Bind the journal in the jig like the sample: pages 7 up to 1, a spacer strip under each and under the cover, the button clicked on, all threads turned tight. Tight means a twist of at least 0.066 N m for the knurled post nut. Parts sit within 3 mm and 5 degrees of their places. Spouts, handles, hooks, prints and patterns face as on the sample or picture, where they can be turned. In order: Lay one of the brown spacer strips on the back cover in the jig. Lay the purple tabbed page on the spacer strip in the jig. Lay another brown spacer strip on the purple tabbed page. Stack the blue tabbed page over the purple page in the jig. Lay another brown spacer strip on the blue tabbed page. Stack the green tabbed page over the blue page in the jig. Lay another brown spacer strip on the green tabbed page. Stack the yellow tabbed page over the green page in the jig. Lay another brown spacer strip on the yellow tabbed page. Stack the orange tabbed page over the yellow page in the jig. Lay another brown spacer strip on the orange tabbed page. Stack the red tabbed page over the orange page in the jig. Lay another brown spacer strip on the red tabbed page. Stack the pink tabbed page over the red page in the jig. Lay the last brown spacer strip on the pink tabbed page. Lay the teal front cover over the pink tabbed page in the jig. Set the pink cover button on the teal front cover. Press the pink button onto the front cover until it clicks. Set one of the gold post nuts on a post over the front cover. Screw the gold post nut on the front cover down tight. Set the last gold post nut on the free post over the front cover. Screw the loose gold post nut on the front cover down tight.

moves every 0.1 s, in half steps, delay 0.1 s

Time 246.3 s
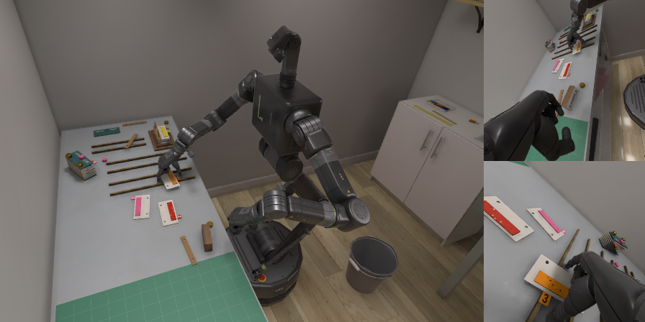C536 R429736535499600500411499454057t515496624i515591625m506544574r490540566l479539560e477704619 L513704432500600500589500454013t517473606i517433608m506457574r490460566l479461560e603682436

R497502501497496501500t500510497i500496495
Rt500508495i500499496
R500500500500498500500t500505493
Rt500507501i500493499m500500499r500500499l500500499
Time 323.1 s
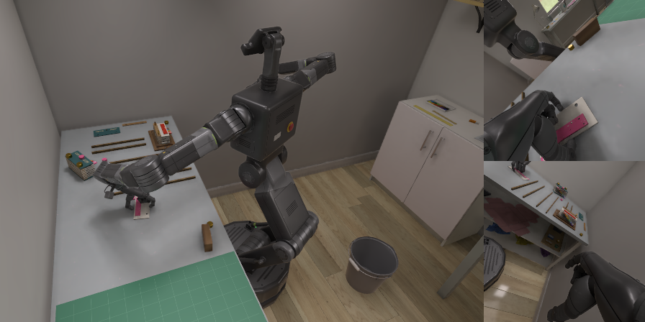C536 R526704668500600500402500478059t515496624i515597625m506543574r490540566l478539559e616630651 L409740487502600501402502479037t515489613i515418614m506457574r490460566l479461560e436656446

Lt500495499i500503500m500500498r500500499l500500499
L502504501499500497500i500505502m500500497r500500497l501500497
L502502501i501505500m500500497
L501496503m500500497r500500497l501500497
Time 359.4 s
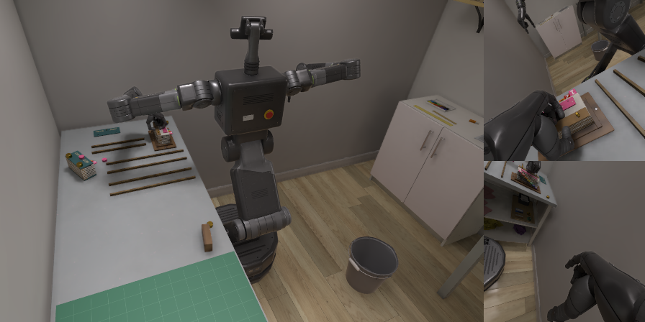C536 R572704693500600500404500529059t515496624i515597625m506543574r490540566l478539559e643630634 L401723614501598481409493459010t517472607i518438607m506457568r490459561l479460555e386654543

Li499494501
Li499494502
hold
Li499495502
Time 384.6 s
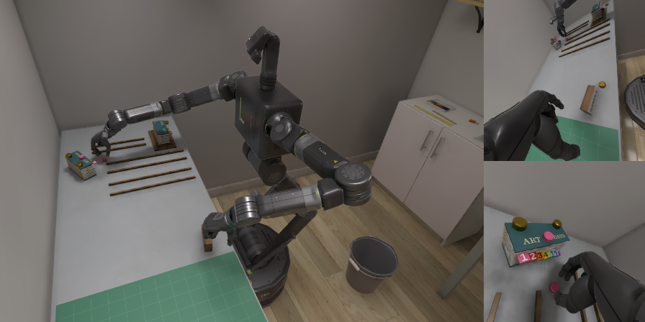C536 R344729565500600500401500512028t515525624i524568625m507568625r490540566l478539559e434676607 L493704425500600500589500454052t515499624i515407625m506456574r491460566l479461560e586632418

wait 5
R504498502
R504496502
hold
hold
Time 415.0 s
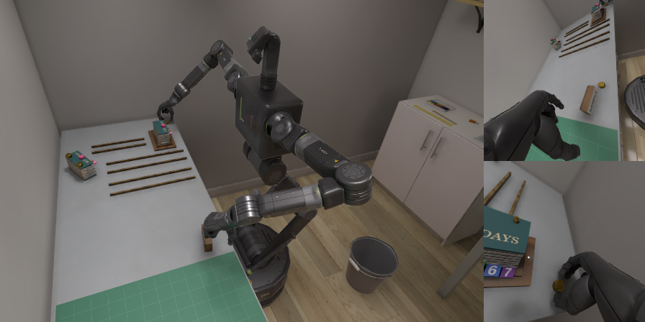C536 R402735663500600500401500512036t515521624i524572625m507572625r490540566l479539559e480632671 L493704425500600500589500454052t515499624i515407625m506456574r491460566l479461560e586632418

R498512499
hold
hold
hold
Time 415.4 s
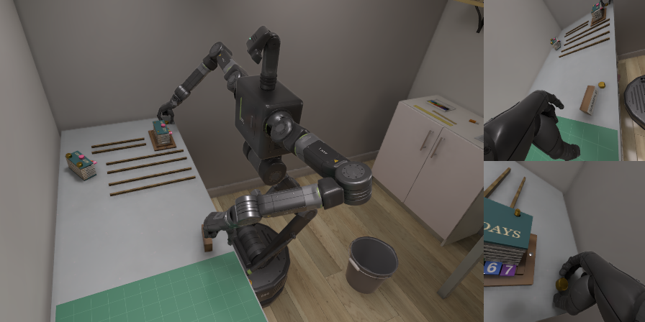C536 R402737663500600500401500513036t515521624i524572625m507572625r490540566l479539559e480633671 L493704425500600500589500454052t515499624i515407625m506456574r491460566l479461560e586632418

Rt500505500i500495500m500495500
hold
Ri500495500m500495500
Rt500504500i500494500m500495500
Rt500504500m500495500
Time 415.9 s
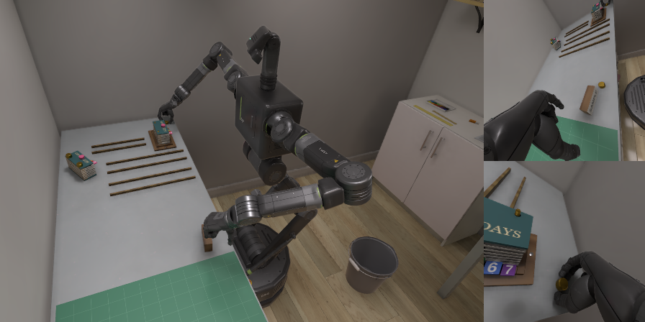C536 R402737663500600500401500513027t515526624i524568626m507567625r490540566l479539559e480633671 L493704425500600500589500454052t515499624i515407625m506456574r491460566l479461560e586632418

R498502499t500504500i500494500m500495500
Rt500499500i500494500m500499500
Ri500494500
R498502499t500504499i499498499m500498499
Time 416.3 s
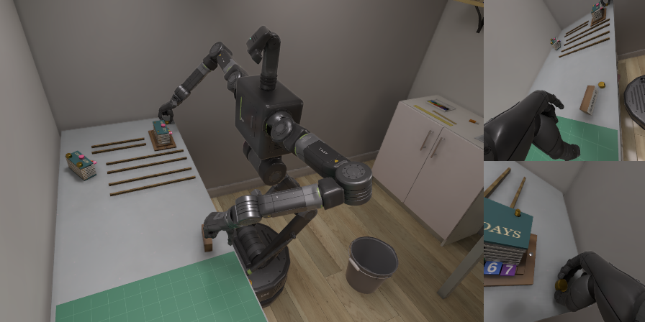C536 R402737663500600500401500513022t515526625i524562626m507564626r490540566l479539559e480633671 L493704425500600500589500454052t515499624i515407625m506456574r491460566l479461560e586632418

Rt501511497i499497498m499495498r500500498l500500499
Rt501516496i499495498m499493498r500500497l500500497
Rt502516496i499493498m500493497
R498498499m500493497r500500497l501500497
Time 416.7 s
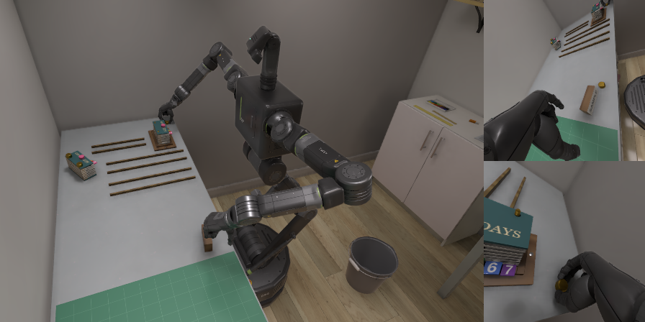C536 R402737663500600500401500513018t515529624i524561625m506563625r490540564l479540557e480633671 L493704425500600500589500454052t515499624i515407625m506456574r491460566l479461560e586632418

R498494499r500500497
R498486499t501513496l500500498
R498474499t501511497i499494498m500494498r500500497l500500498
R499468497t501509498i499495498m500495498l500500498
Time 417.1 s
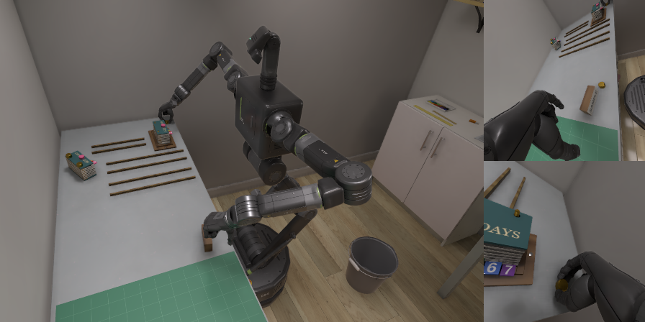C536 R402735663500600500401500513018t515529624i524561625m506563625r490540561l479540555e481632671 L493704425500600500589500454052t515499624i515407625m506456574r491460566l479461560e586632418

R499466497r500501497l500501498
R499470497l500501498
R496478498t501511497m500494498r499501498
R498488499t501513497i499495499r499501498l500501499
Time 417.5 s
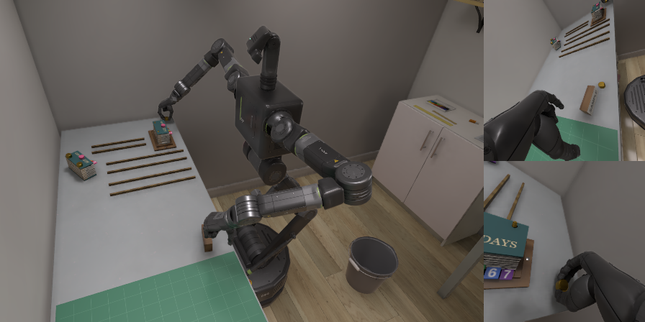C536 R402729663500600500401500513018t515529624i524560625m506562625r490541558l479541552e482628671 L493704425500600500589500454052t515499624i515407625m506456574r491460566l479461560e586632418

Rl500501499
Rr500501499
Rm499493497r500502499
hold
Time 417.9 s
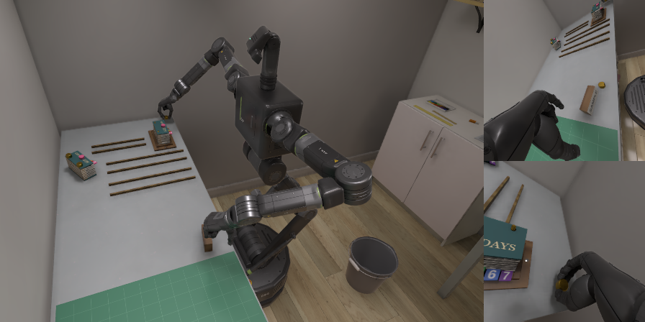C536 R402728663500600500401500513017t515530624i524561625m507563625r490542556l478542551e483627671 L493704425500600500589500454052t515499624i515407625m506456574r491460566l479461560e586632418

R499496497500498500500
R497486496500494500500
R498476495500488500500
R497466492500484500500
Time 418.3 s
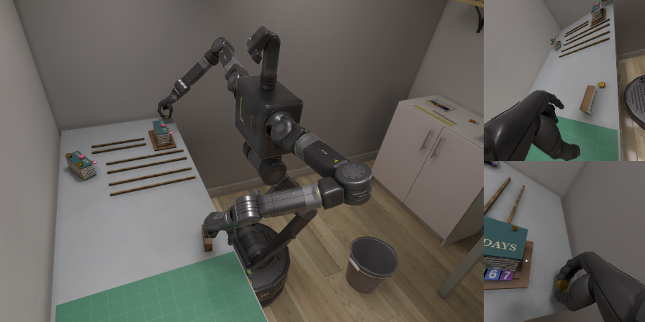C536 R402727663500600500401500510017t515530624i524561625m506563625r490543556l478542551e483625670 L493704425500600500589500454052t515499624i515407625m506456574r491460566l479461560e586632418

R498462490500480500500e493452486
R496458489500480500500e490454484
R494458488500480500500e509476495
R495460487500476500500t500513496i499494498e532510513
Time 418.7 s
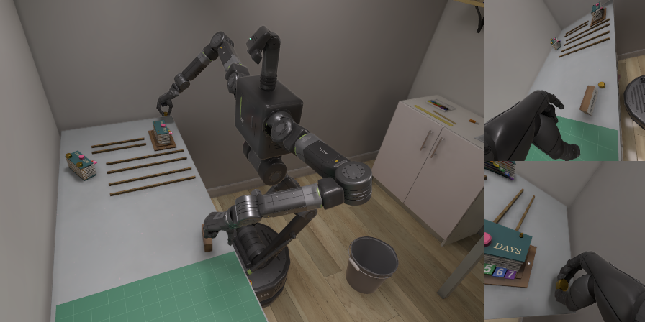C536 R402719661500600500400500497017t515530624i524561625m506563625r490543556l478542551e482617668 L493704425500600500589500454052t515499624i515407625m506456574r491460566l479461560e586632418

R497466483500468500500m500493497
R496466480500464500500
R495468478499460497500
R492476474499450497500
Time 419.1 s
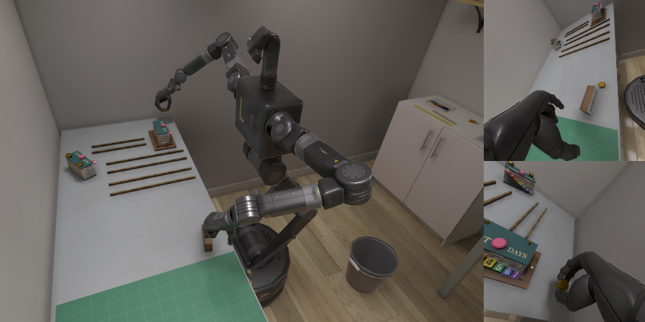C536 R401712658500600500403500476017t515530624i524560625m506563625r490543556l478542551e489624672 L493704425500600500589500454052t515499624i515407625m506456574r491460566l479461560e586632418

R490484469500438500500
R491492467499432502500
R491496467499430502500
R491498467500430500500
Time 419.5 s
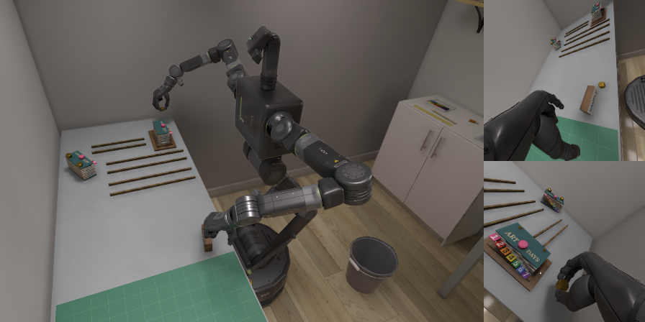C536 R400710652500600499421500439017t515530624i524560625m506563625r490543556l478542551e487633673 L493704425500600500589500454052t515499624i515407625m506456574r491460566l479461560e586632418

R491498467502432501500
R491498467502432501500
R494498466500432500500
R493500468500432500500
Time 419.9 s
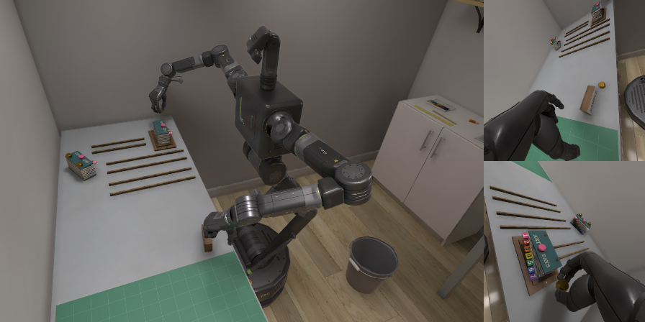C536 R398710646500600500459500409017t515530624i524560625m506563625r490543556l478542551e477639670 L493704425500600500589500454052t515499624i515407625m506456574r491460566l479461560e586632418

R491500467500434500500
R491500467500434500500
R493498468500432500500
R493498468500432500500
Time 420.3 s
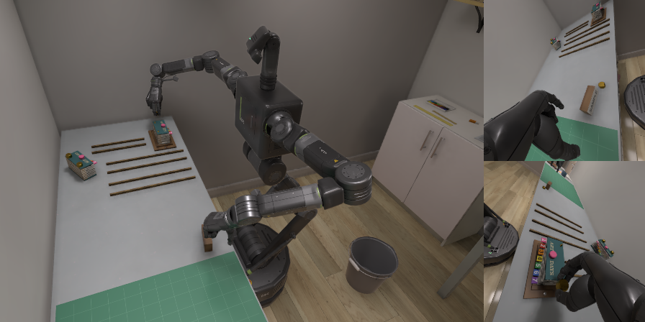C536 R397710640500600499505499400017t515530624i524560625m506563625r490543556l478542551e464646664 L493704425500600500589500454052t515499624i515407625m506456574r491460566l479461560e586632418

R493498468501434498500
R494498466503432499500
R493498468502434501500
R493500472500444500500
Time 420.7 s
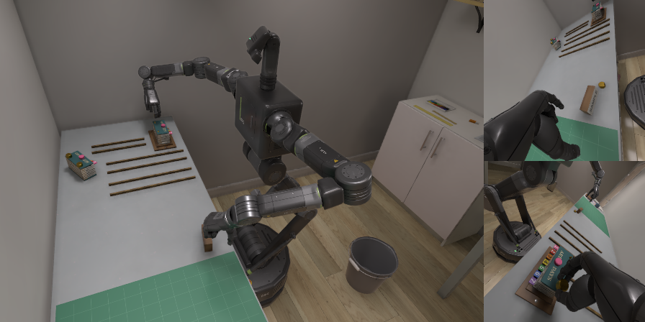C536 R396710633500600500550500414017t515530624i524560625m506563625r490543556l478542551e453650655 L493704425500600500589500454052t515499624i515407625m506456574r491460566l479461560e586632418

R495500478500456500500
R498502486500468500500
R500506491500480500500
R500510496
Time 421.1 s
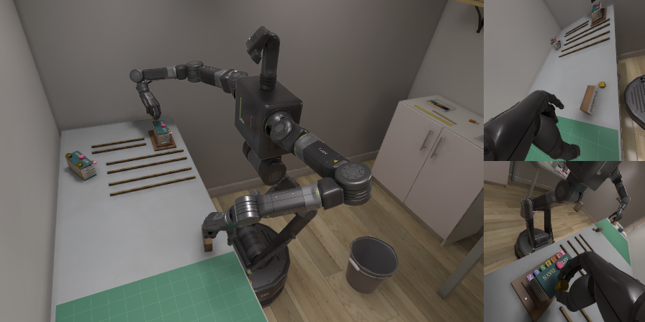C536 R395710629500600499573500432017t515530624i524560625m506563625r490543556l478542551e448652650 L493704425500600500589500454052t515499624i515407625m506456574r491460566l479461560e586632418

R499512497
R500508500
R500504500
hold
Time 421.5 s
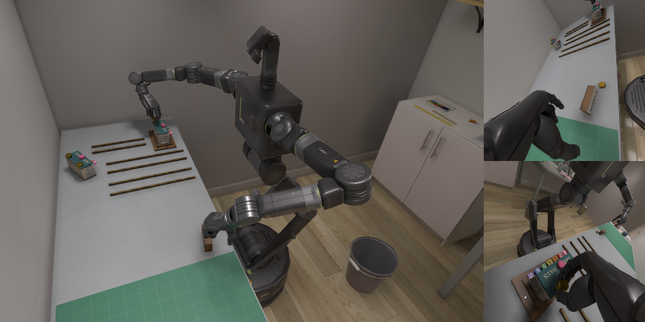C536 R395712629500600499574500433017t515530624i524560625m506563625r490543556l478542551e448653649 L493704425500600500589500454052t515499624i515407625m506456574r491460566l479461560e586632418

R501500498
hold
hold
R500498500
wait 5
R503498499
hold
